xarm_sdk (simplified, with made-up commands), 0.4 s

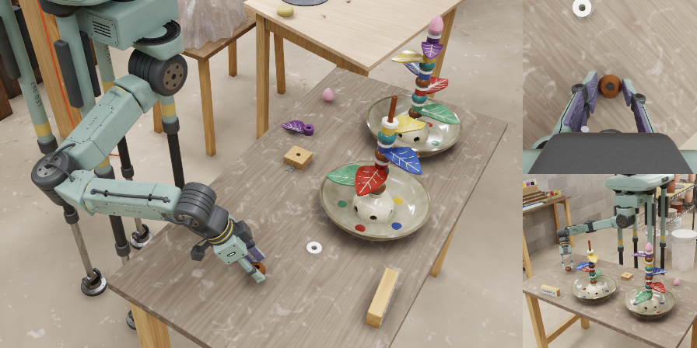R 661 -222 45, 33 34 -88, 71 -70 0, 40. Base. Camera 1083 -851 998, -40 63 -67, 84 55 0
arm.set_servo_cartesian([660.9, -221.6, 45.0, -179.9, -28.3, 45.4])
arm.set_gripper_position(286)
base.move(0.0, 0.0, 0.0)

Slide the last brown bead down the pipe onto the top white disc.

arm.set_servo_cartesian([687.2, -169.6, 115.2, -179.9, -28.5, 45.6])
arm.set_gripper_position(249)
